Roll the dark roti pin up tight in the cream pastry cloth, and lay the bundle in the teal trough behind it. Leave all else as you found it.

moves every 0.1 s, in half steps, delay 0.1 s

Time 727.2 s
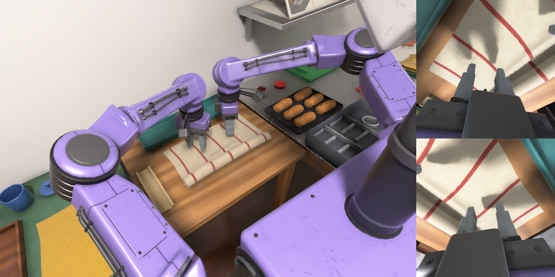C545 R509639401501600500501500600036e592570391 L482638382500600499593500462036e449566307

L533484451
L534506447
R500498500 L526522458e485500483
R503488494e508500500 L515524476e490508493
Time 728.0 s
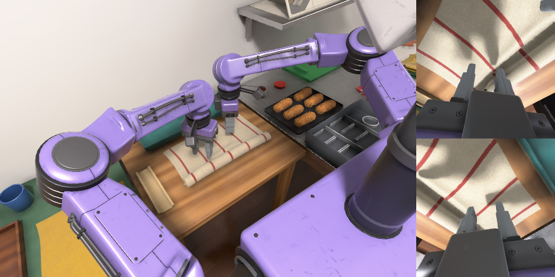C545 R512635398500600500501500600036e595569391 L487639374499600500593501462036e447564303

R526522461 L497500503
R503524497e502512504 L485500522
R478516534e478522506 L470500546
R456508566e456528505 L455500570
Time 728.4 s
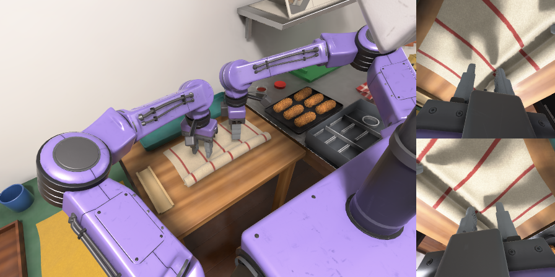C545 R514638395500600500501500600036e597569391 L486639376499600500592501462036e447565304

R444502585 L444500585
R441502588 L441500588
R448500580 L447498579
R463500556 L467488549
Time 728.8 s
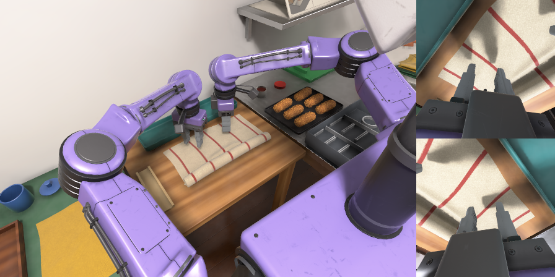C545 R505639407500600500501500600036e587573391 L478639389500600499593500462036e451569311

L490476516
L516476474
R499498501 L534484447e478476468
L537506441
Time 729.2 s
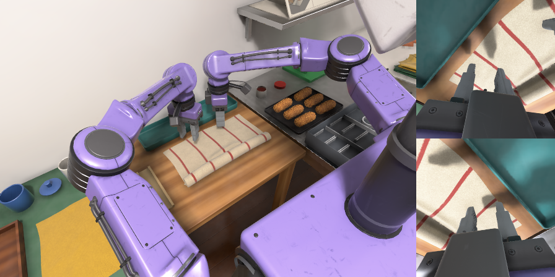C545 R503639411500600500501500600036e584574390 L478636389499600500592501462036e452567310

R500496500 L530522454
R503486494 L516524474
R511476486 L508516489499500499500
R525476463e537482502
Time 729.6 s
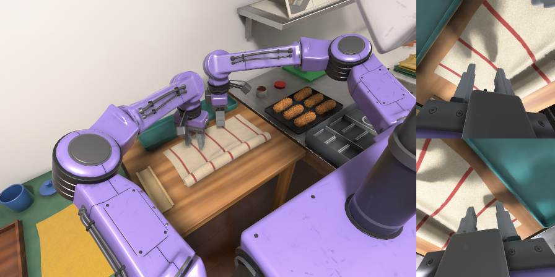C545 R503637411500600500501500600036e584573390 L481639383499600500593501462036e449567307

R538486443e551482505
R538506443
R527522460 L499500504
R503522497 L485500522
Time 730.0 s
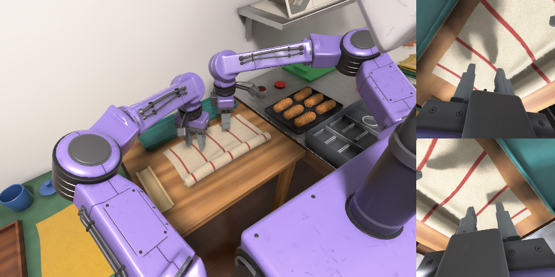C545 R508636403500600501501499600036e591571391 L482639383500600500592500462036e449567307

R478516532 L470500546
R456506566 L452500570
R445502583e429532493 L444500585e535540547
R443502589 L441500588e539546549
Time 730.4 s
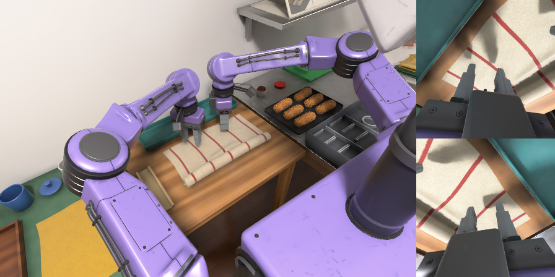C545 R504638410500600500501500600036e585573391 L476639391500600499592500462036e452570312

R447500579 L448500580
R462500555 L463500556
hold
hold
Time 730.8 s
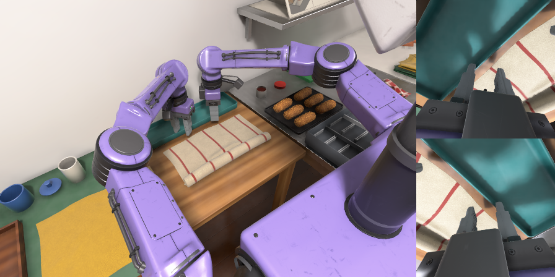C545 R497639420500600500501500600036e575578389 L469639402500600499592499462036e458576319

hold
hold
hold
R519484471 L519484471
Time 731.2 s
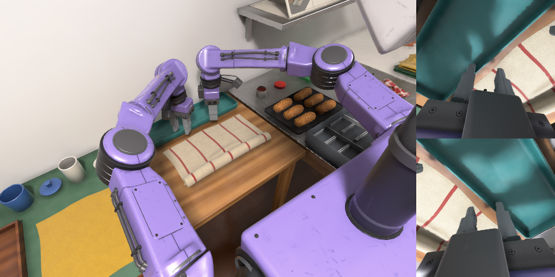C545 R497639420500600500501500600036e574578388 L469639402500600500592500462036e458576319

R541468440 L540468438
R562462410e592448514 L562462407e450438436
R573464392e601452511 L571466391e450440430
R577478385e596460506 L575478384e457448432
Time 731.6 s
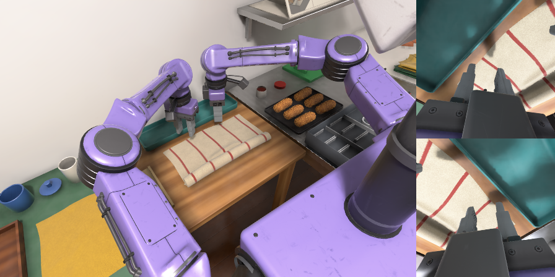C545 R504634410500600501501499600036e585572390 L476634391500600500592501462036e452568311

R575488384e591464501 L574488385e465452436
R575496384e583470497 L575496384e473456441
R577500382e578474494 L577500382e479462447
R577506382e571480493 L577506382e485466452
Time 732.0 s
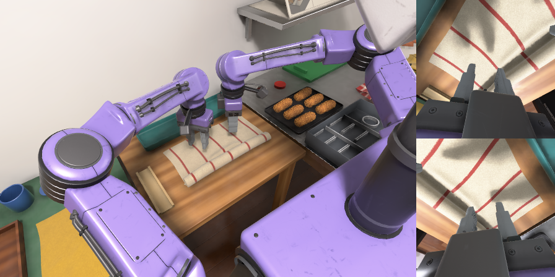C545 R515633392499600501501499600036e599567390 L488633374500600501592501462036e448561302

R574512388 L573512389e489472459
R555512417 L553512418
hold
hold
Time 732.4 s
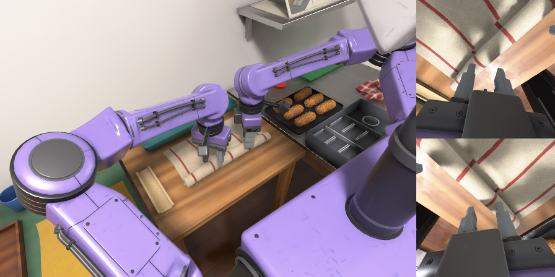C545 R525634378499600501501499600036e607565389 L497634360499600501592501462036e446557296

hold
hold
hold
R501510499 L501510499
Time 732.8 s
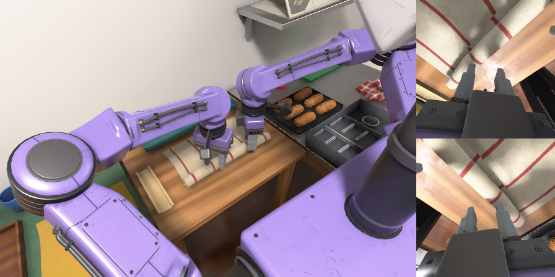C545 R525634378500600500501500600036e607564389 L497634359500600500592500462036e446557296

R501522499 L501522499
R500528500 L501528499
R499526501 L500526500
R497516503 L499516501
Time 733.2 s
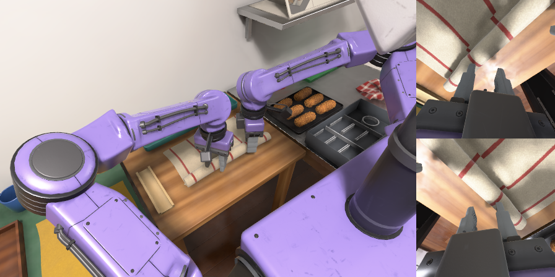C545 R525638378500600500501500600036e607566390 L497638359500600500592500462036e446558297

R496508507 L494508506
R485504524 L484504523
R471502544 L468504545e499520516
R456502566 L455504567e500526523
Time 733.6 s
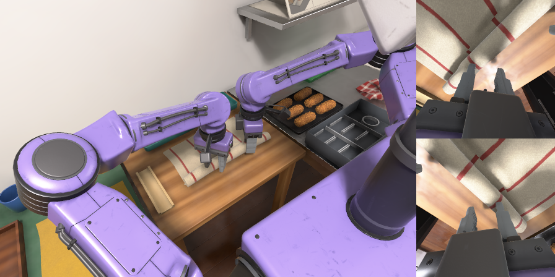C545 R524638380500600500501500600036e605566390 L496638362500600500592500462036e446559298

R448502580 L447504579e502530530
R447504582 L447504582e506528531
R451504575 L452502573e508526530
R466502553 L469490547
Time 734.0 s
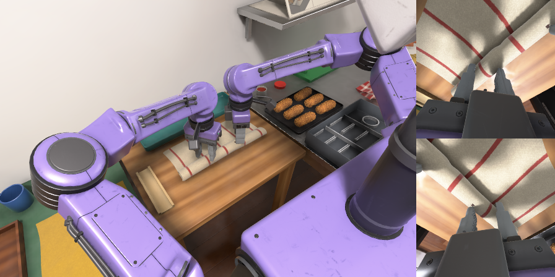C545 R516638392500600500501500600036e598568391 L488638373500600500592500462036e447563303

R479504530 L488480516
L511478483
L527484457
L531506453
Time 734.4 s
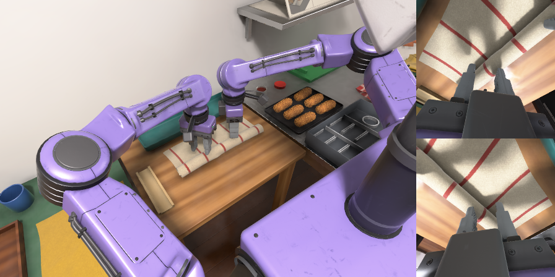C545 R513638395500600500501500600036e596569391 L488636373500600500592500462036e447562302

R500502500 L525522463
R503490494 L515524478
R510480487
R522478468
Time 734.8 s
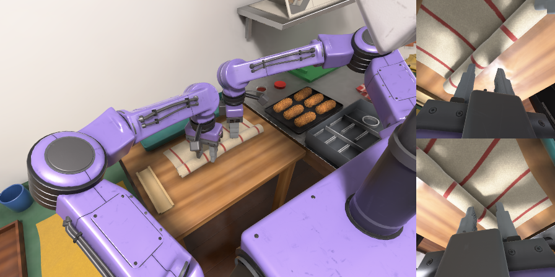C545 R514637395500600500501500600036e596569391 L491638369500600500592500462036e447561301

R530484454e534488496
R531506453
R525522463 L500504500
R514524477
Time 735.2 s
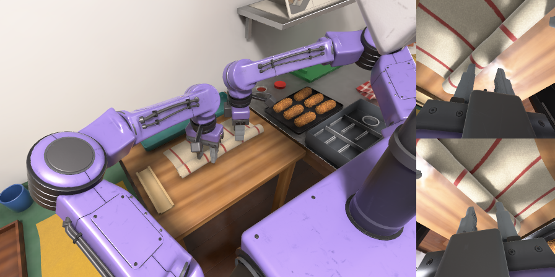C545 R518637388500600500501500600036e601567390 L491638369499600500592501462036e447561301

hold
hold
hold
hold
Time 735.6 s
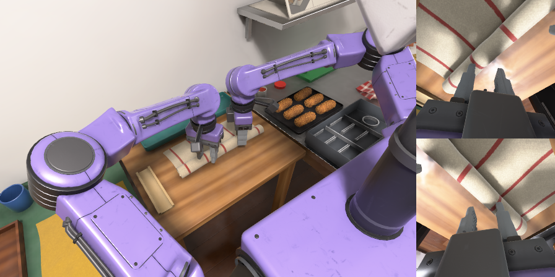C545 R519638387500600501501499600036e601568391 L491638368499600500592501462036e447561301

hold
R488504519 L486504520
R474504539 L474504539e500520517
R460504562 L459504560e503528525
R452504573 L452504573
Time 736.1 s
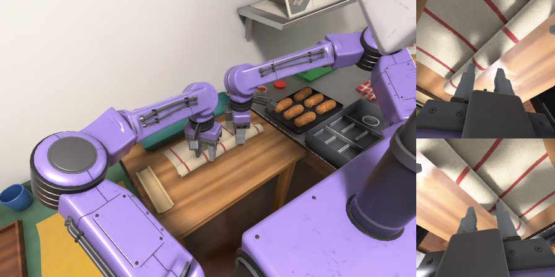C545 R516638391500600501501499600036e599568391 L488638373500600500592500462036e447563303

R451504575 L451504575
R455502567 L455502567
R469504547e469520504 L471490542
Re483516503 L490482513
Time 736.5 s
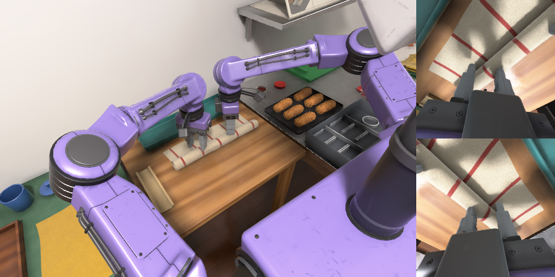C545 R509638401500600500501500600036e592571391 L482638383500600500592500462036e449566307

L514480480
L530486457e487482473
L531504453
R500504500 L523522461
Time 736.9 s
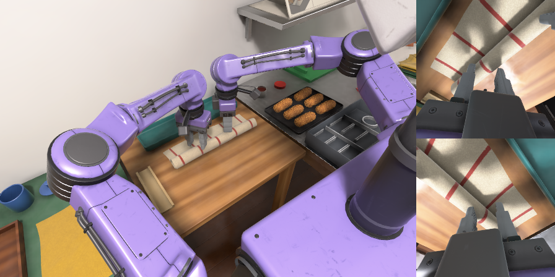C545 R509638403500600500501500600036e591572391 L485636379500600500592500462036e448564305

R503492497500500500500 L514524477
R510480487
R521478470
R531486453
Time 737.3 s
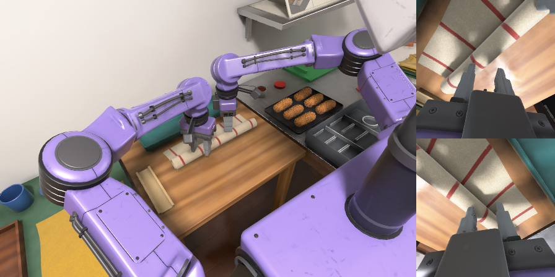C545 R510636401500600500501500600036e592570391 L486638376500600500592501462036e448564304

R531508453
R523524464 L497506503
R501524499 L485506522
R479516530e479518505 L473506543
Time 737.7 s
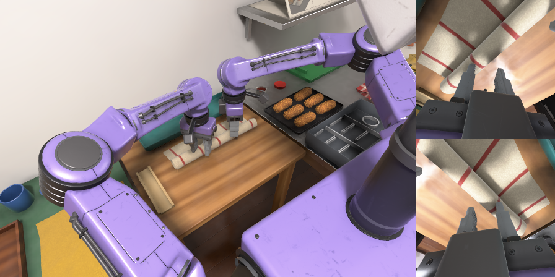C545 R514638395500600500501500600036e596569391 L486638376499600500592501462036e448564304

R459506560e458524504 L456506566
R448506578e442530503 L448506580
R447504582 L445504583
R451502575 L451500575
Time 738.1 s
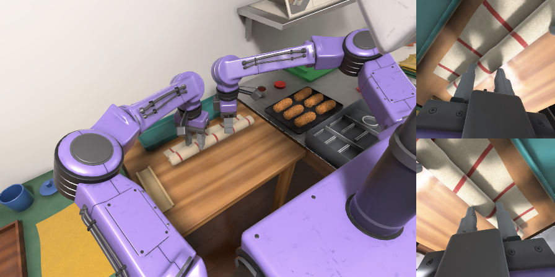C545 R507638405500600500501500600036e589572391 L479638387500600500592500462036e451568309

R464504552 L467492546
R478504532 L488480516
L514478477e490484482
L531484453e480478469
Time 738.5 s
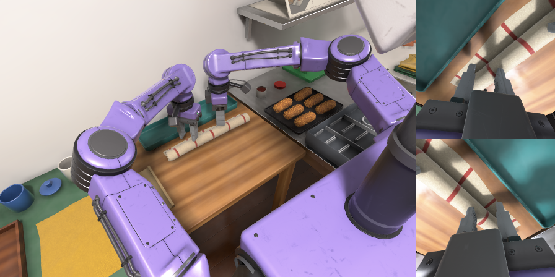C545 R503638412500600499501501600036e583574390 L476636391500600500592500462036e453569312

L534506450
R500502500 L526522461
R503492494 L515526476
R510480484
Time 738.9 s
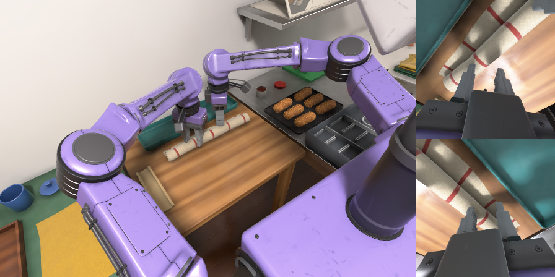C545 R503638412500600500501500600036e583574390 L481638385500600500592500462036e450567308

R522478466
R534486450e547480503
R534506450e544490506
R525524463e531504508 L497504506
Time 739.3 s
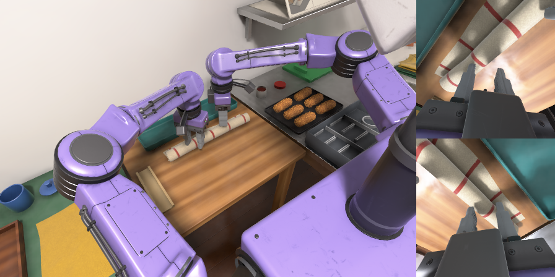C545 R507636405500600500501500600036e589571391 L481638384500600500592501462036e449567308

R501524496 L485504522
R479516530 L473504543
R459506560 L456504566
R448506578 L448506580e531542543
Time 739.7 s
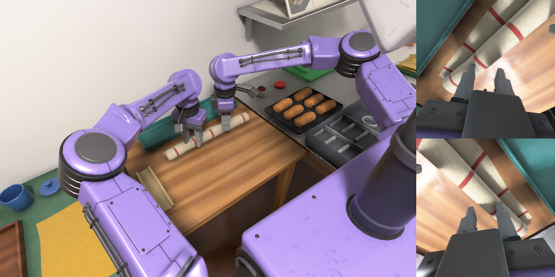C545 R506638407500600500501500600036e587573391 L478638388500600500592500462036e451568310

R447506582 L445506583
R451504575 L449504576
R464504552 L464506552
L479506530
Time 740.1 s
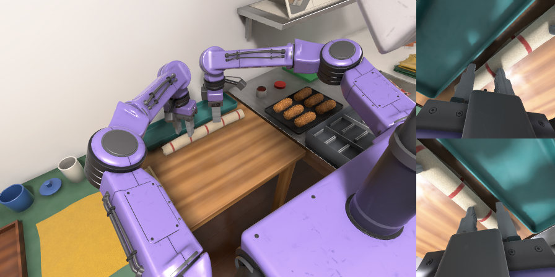C545 R498638418500600499501501600036e576577389 L470638400500600500592499462036e457575318

L490506513
hold
hold
hold
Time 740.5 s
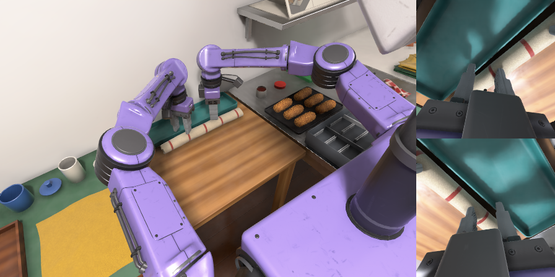C545 R497638420500600500501500600036e575577388 L469638401500600500593500462036e458576319

L501492496501516501500
L505480486500534500510
L508478469500548500500
L506482453500556500500e457486461
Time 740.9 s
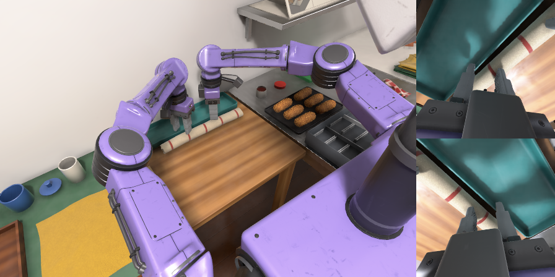C545 R497638420500600500501500600036e575577388 L470636400500600500587500451046e457574317

L505492457500572500500e457500467
L502504472500582500500e467516480
L500536489500570500500e479532496
L500566497e487538505
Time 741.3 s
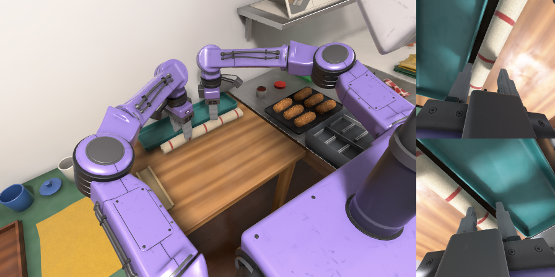C545 R497638420500600500501500600036e575577388 L471636394500600500562500421046e451575313

L499566501e492536506
L499546501
hold
L500506500500500500500
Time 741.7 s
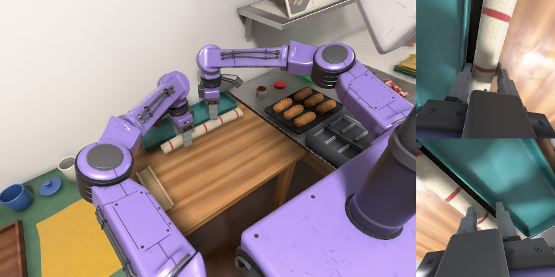C545 R497638420500600500501500600036e575577388 L471644394500600500555500417046e450580313

hold
L499500501500500500496
hold
R500502500500496500500 L497500503500500500460
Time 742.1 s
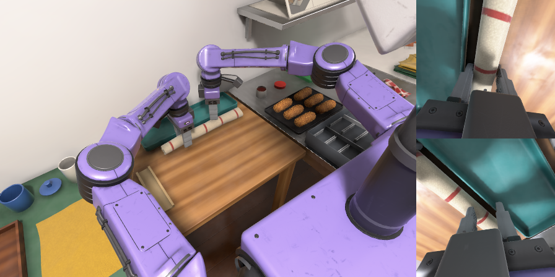C545 R497638420500600500501500600036e575577388 L470644394500600500555500417042e450580314

R504490496500484500500 L499500504500500500460
R511480488500468500510e520500508 L499500504500500500490
R528478480501454501500 L499500501500500500490
R542482474501444501500 L500498500500500500490
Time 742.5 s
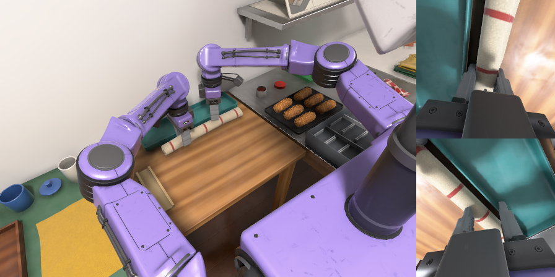C545 R498636418500600500488500599046e577577389 L470644395500600500555500417033e450580314

R538492478500428500500
R524502487500418500500
R508534494500432500500e513534512
R501566499500458500500
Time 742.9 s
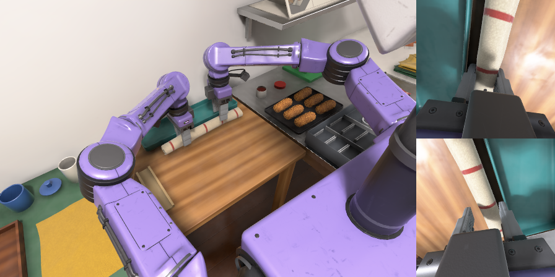C545 R503636416499600500451500587046e584578392 L470644395500600500555500417033e450580314

R500568500
R500546503500494500496
L500500500
R499504501500500500460
